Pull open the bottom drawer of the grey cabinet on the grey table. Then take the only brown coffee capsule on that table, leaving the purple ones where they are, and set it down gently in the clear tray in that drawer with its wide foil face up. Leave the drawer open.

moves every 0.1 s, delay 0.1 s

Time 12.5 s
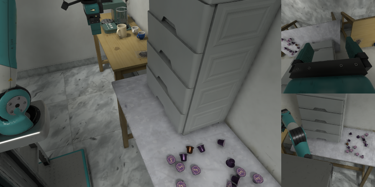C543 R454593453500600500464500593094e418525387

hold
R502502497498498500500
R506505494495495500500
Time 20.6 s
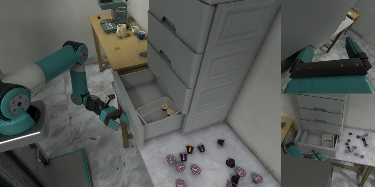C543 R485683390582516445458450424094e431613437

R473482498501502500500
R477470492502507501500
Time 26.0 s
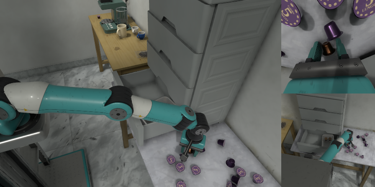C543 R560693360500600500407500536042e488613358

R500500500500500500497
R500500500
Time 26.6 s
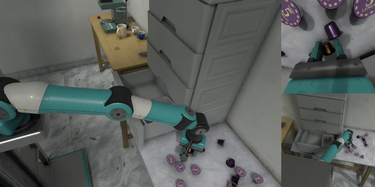C543 R560693360500600500407500536036e488613358

hold
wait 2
R500487500
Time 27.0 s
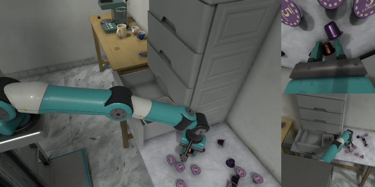C543 R560693360500600500407500536036e488613358

R499474499
R496464497
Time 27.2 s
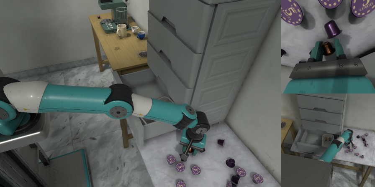C543 R560690360500600500407500536036e488611358

R489465493500501501500
R477470484500504502500
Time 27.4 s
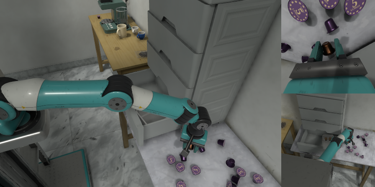C543 R559682359500600500407500536036e488601357

R465484475500506504500
R461494467500508504500
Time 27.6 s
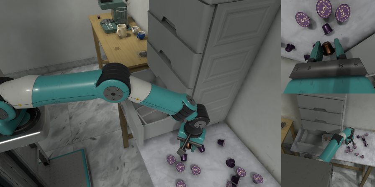C543 R553677355498600500408498540036e487589356

R462504463500508503500
R464511460500508501500
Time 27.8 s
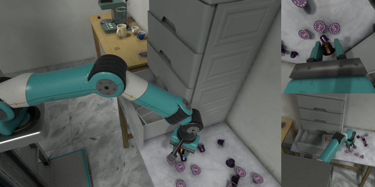C543 R542677345495600500412496546036e484577349

R467515462500508499500
R473518466499507497500
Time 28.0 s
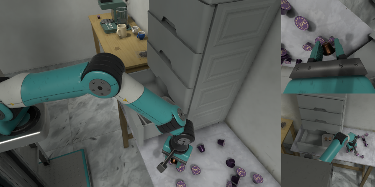C543 R536679339496600501414496551036e483575346

R479521471499505496500
R488524482
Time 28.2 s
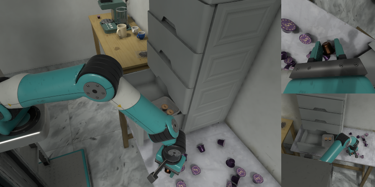C543 R531683332499600500416499555036e482574341

R496524494500501500500
R499520500
